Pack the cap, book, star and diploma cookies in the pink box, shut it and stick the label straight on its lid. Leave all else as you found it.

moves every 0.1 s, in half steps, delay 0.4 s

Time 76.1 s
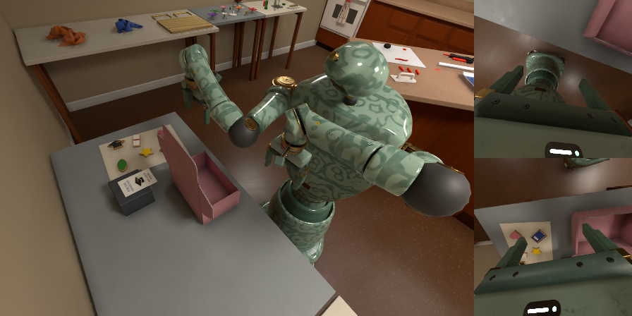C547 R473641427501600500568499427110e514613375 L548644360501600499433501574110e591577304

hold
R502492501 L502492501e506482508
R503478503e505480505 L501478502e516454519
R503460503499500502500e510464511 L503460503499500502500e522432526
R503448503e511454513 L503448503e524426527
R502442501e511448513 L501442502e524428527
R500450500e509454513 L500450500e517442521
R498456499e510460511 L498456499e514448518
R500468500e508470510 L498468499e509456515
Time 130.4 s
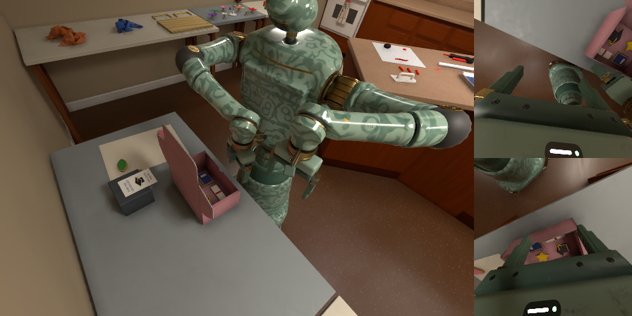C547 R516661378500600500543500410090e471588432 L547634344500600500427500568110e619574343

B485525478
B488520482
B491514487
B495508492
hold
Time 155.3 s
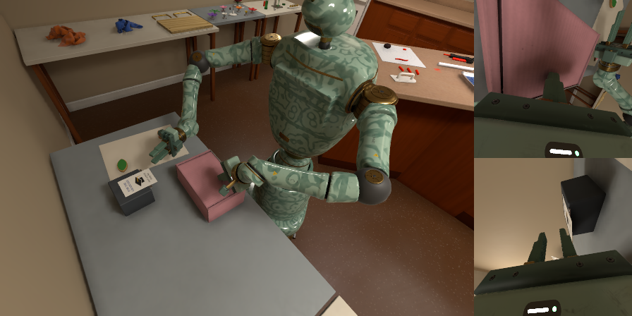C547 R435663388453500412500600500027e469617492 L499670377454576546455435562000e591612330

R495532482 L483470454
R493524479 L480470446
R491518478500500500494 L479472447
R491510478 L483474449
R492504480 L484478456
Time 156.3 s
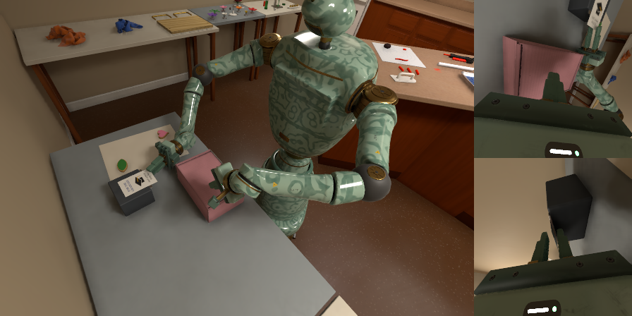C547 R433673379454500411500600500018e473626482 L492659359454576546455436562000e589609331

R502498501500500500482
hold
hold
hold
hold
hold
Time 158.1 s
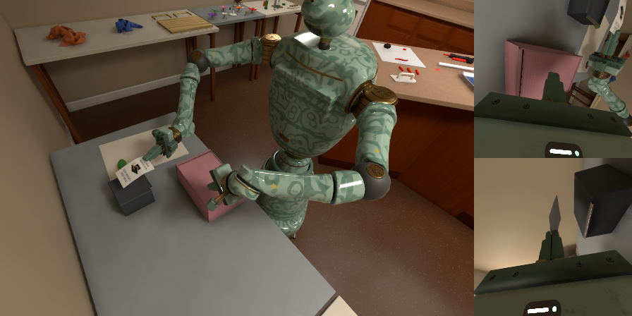C547 R434654379453500411500600500000e468613487 L491659358454576545455436562000e589608331

R614500523497502501500e506530501 L502498501
R614502523e508538493
R613502520500502500500e512544486
R612508517500502500500e516554477
R597528501e523564462
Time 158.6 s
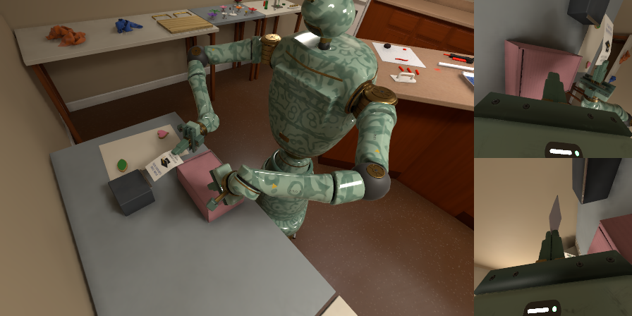C547 R460650384453501412500600501000e468612492 L491659358454576545455436562000e589608331

R576548486e529568454
R546540485e523546467
R521518495
R506504501
hold
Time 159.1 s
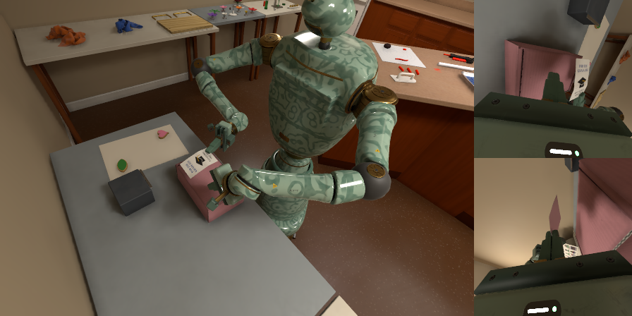C547 R488653389451500413500600500000e471625488 L492658358454576545455436562000e589608331

hold
hold
hold
R503508499506502492500 L482508527
R503520495512502486500 L464520551
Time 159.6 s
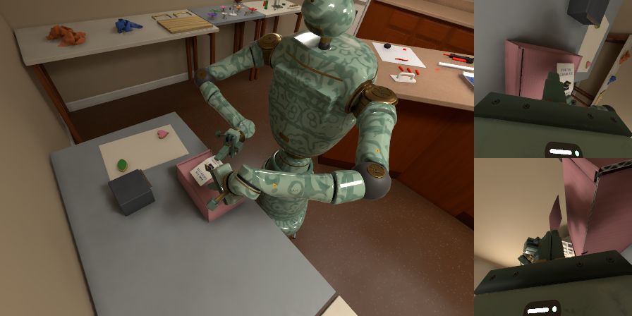C547 R494659387451500413500600500000e475631483 L492658358454576545455436562000e589608331

R503524495512500484500 L454526566
R502524496508500488500 L456524561
R503520499504500493500 L470528543
R503518499502500496500 L483532525
R502510501 L494528508
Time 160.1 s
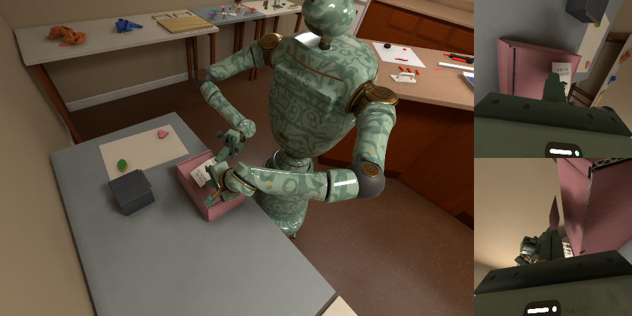C547 R494661386450506413505600504000e475631483 L488661363454576546455436562000e585609333

L499520502
L500512500
L500510500500498500500
L500510500
hold
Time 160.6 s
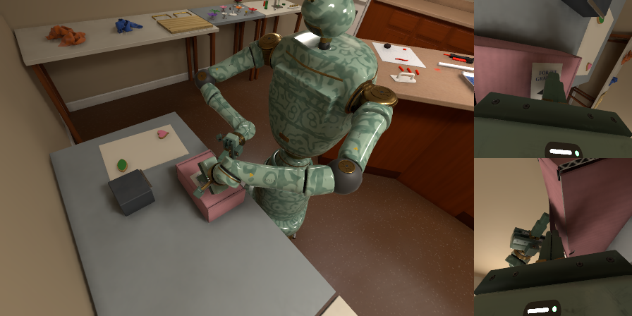C547 R495666386451513414511599508000e475633483 L481668372454576545455436562000e577613338

R500500500
hold
hold
hold
hold
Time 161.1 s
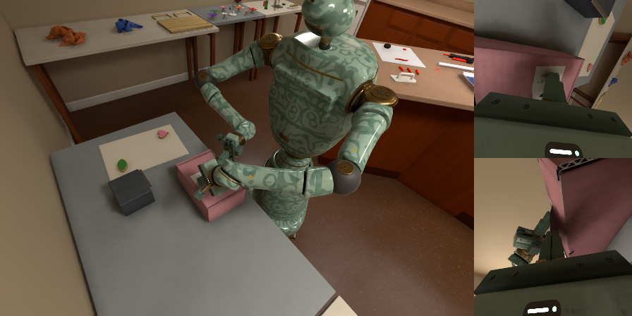C547 R495666386451512414511599508000e475632483 L481670372453576545455435561000e577614338

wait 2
R498498499500500500513
hold
R502496501
R508494506e498494499
R518494513
R525494521
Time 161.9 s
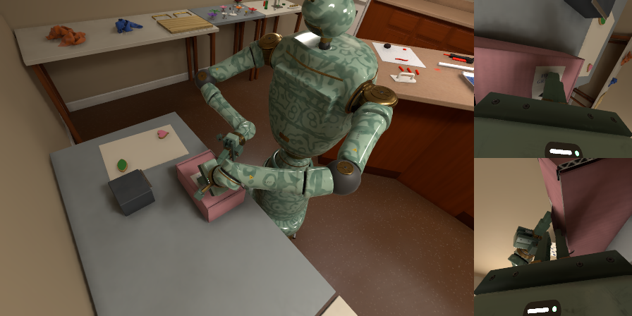C547 R495666386451512414511599508013e475633483 L481670372453576545455435561000e577614338

R528488529
R521480539 L502504501
R494474553e482480545 L502496501
R466468564500500500508 L506486505
R450464569 L531486524
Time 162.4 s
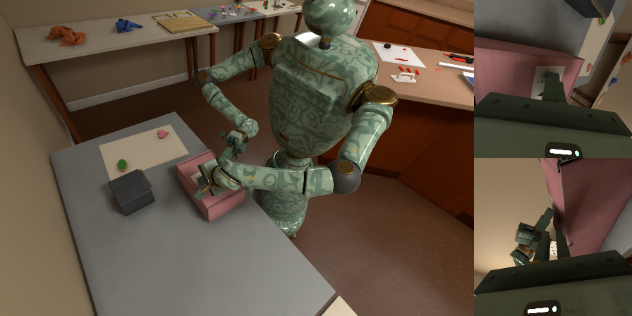C547 R498664389451513414511599508013e476633483 L481670372453576545455435561000e577614338

R446464569500500500514e480438590 L552490539e536476473
R442466567e485434593 L543502530
R439468566500500500515e497436597 L519510512
R437468565e509440600 L504516502
R444470559e518452598 L500514500
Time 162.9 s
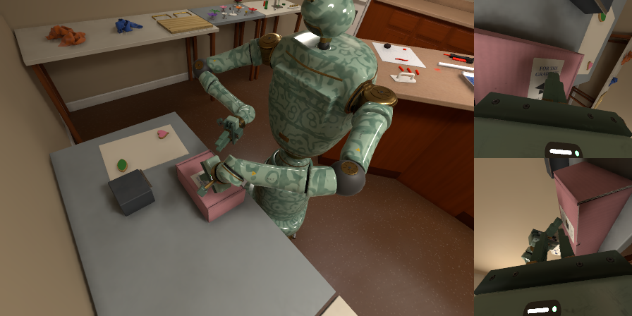C547 R493657404451513414512599508034e472627497 L485668375454576545454436562000e578613337

R466480537e517476564 L500508500
R487492513
hold
L502504501
L502496501
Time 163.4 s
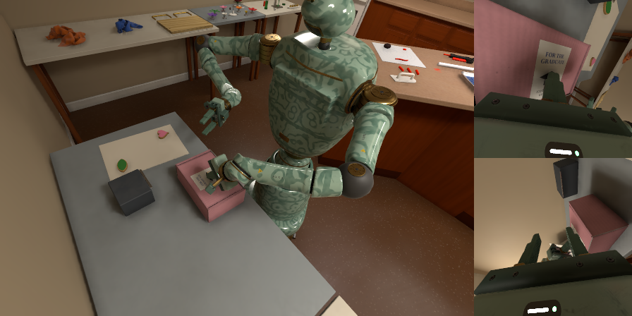C547 R478649420451513414511599508050e472611523 L489670378453576545455435561000e582612334

L506486505
L530484521
L552490539
L545504531
L518510513
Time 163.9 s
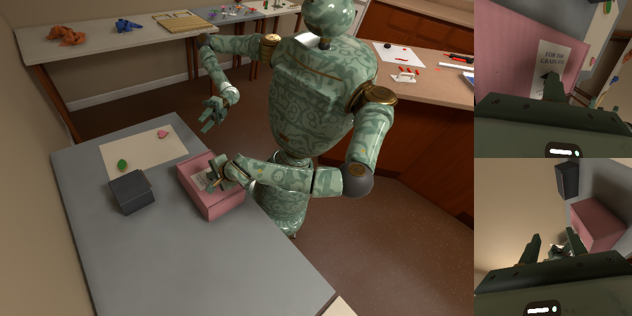C547 R477648421451513414511599509050e473610526 L489670378454576545454436561000e582612334

L500514500
L498514499
L502508501
L502506501
hold
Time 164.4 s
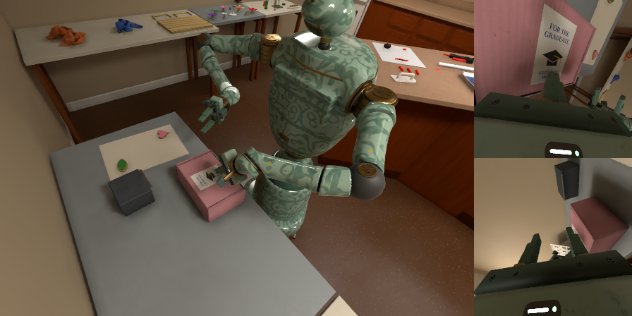C547 R477648421451513414511599509050e473610526 L496670384453576545454436561000e587609332

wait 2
L502490501
L503472499498502499510
L510446489500500500507
L519430476500500500508
L531432460
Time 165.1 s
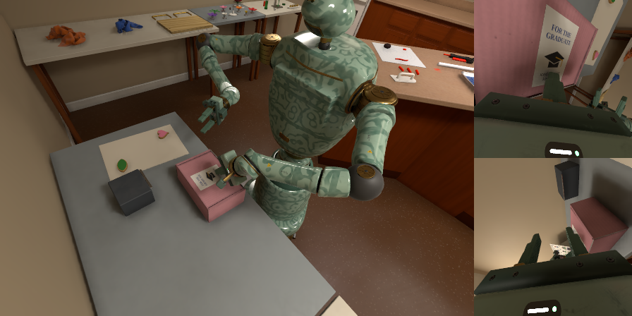C547 R477648421451513414511599509050e473610526 L496670383453576545454435561000e586610332

L541444449500502500516e554468480
L544452442
L545456440500500500516
L544460442
L542462447
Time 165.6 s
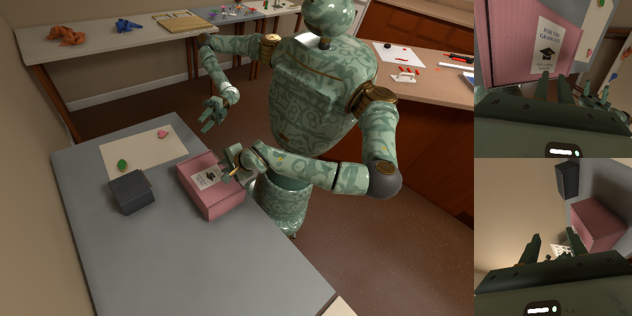C547 R477648421451513414511599508050e473610526 L501656377453576545455436562032e592604329

L528474465
L512490484
L502498496
hold
hold
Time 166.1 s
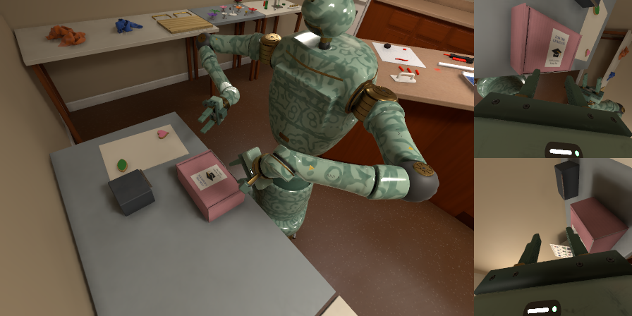C547 R477648421451513414511599509050e473610526 L512646362453576545455436562050e607599325

hold
hold
hold
hold
hold
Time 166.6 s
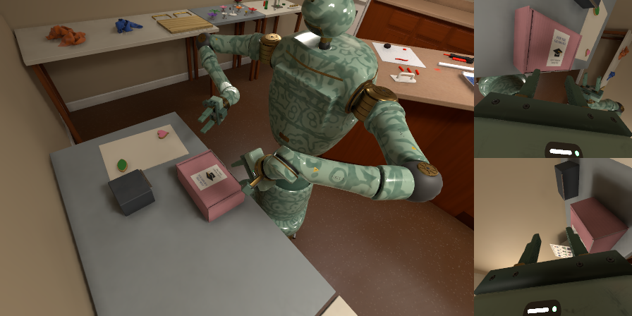C547 R477648421451513414511599509050e473610526 L513645361454576545454436562050e609598325

hold
hold
hold
hold
hold
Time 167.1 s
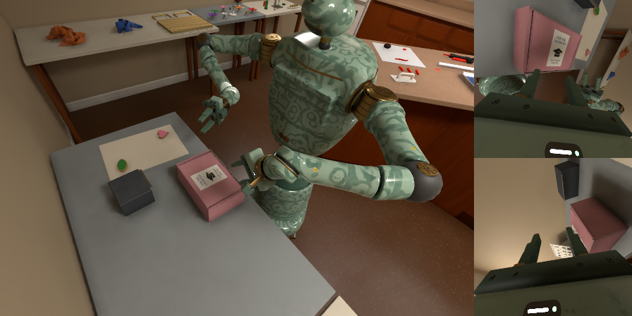C547 R477648421451513414511599509050e473610526 L513645361454576545454436562050e609598325

done
